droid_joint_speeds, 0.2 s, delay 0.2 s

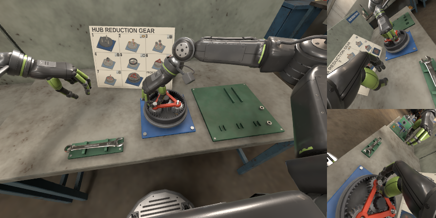R joints 101 34 -102 96 122 -54 -41, 450 -33 105, 0 -1 -100, -5 100 -1, 10, tips 14 33 124, 24 58 125, 6 57 125, -10 40 57, -21 41 52. L joints 60 54 -34 98 103 -82 -33, 478 223 171, 6 -17 -98, -34 93 -18, 26, tips 15 -27 124, 23 -67 126, 6 -67 125, -10 -40 66, -21 -39 59. Torso joints 355. Base. Head -9 50. Camera 99 -11 489, 63 -10 -77, -16 -99 0

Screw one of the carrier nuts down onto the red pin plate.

[0.63, -0.17, -0.73, 0.46, -1.14, 0.64, 2.30, 1.00, 0.000, 0.000, 0.000, 0.000, 0.000, 0.000, 0.000, 0.000, 0.000, 0.002, 0.008, -0.004, 0.000, 0.000, 0.000, -0.01, 0.00, 0.00, 0.00, 0.00, 0.00, 0.00, 0.73, 0.000, 0.000, 0.000, 0.000, 0.000, 0.000, 0.000, 0.000, 0.000, 0.000, 0.000, 0.000, 0.000, 0.000, 0.000, 0.002, 0.000, 0.000, 0.00, 0.00, 0.00]
